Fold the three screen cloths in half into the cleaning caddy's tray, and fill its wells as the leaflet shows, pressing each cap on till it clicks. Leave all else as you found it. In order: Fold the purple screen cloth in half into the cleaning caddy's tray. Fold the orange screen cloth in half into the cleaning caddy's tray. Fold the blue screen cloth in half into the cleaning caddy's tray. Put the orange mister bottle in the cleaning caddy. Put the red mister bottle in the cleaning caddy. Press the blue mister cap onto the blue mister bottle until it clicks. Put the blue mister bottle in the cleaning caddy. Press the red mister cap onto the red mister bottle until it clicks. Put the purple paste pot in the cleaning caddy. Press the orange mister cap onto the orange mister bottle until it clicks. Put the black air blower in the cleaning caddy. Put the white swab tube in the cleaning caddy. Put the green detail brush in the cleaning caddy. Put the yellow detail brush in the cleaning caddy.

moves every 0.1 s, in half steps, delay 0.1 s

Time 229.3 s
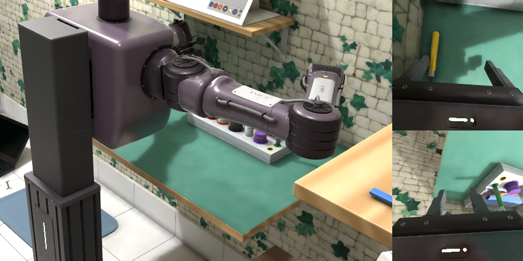C529 R591687575518586547406500535047e559620470 L513708712537585462429500430110e462656649

hold
hold
L498500498
L500502498
L504504501
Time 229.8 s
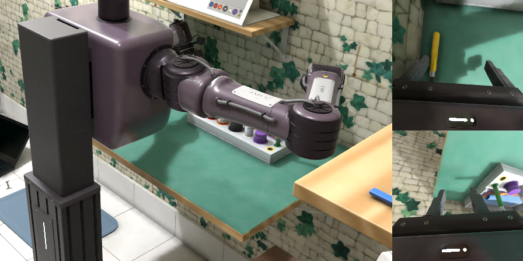C529 R591687575518586547406500535047e559620470 L513708712537585462429500430110e462655650

L506504501
L506508501
L504510499
L500510498
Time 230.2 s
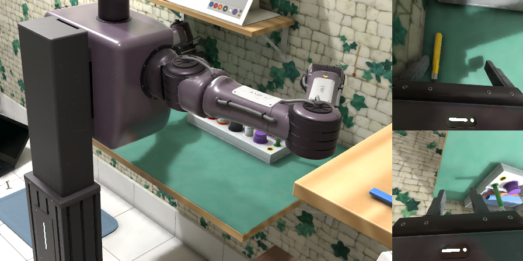C529 R591687575518586547406500535047e559620470 L515710712537585462429500430110e462652651

L497512495
L497508495
L497506495
L497502497
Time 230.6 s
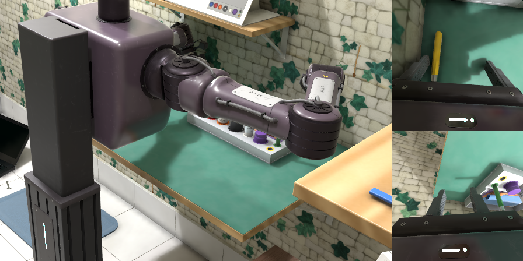C529 R591687575518586547406500535047e559620470 L516713712537585462429500430110e462652651

hold
hold
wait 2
L497498495
hold
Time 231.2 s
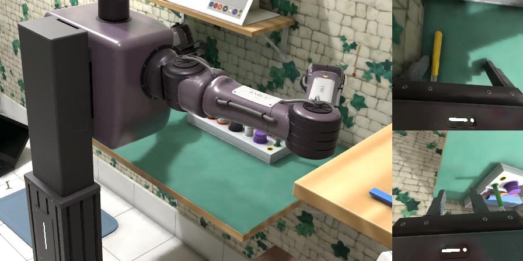C529 R591687575518586547406500535047e559620470 L516713712537585462429500430110e462652651

hold
L495496497
hold
L497498497500500500490
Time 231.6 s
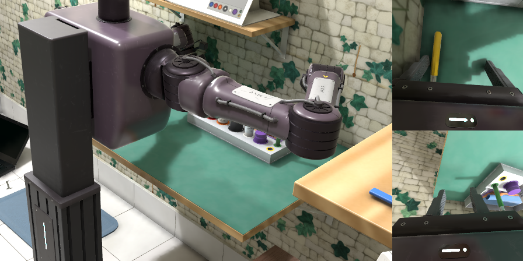C529 R591687575518586547406500535047e559620470 L515713712537585462429500430110e462652651

hold
hold
hold
hold
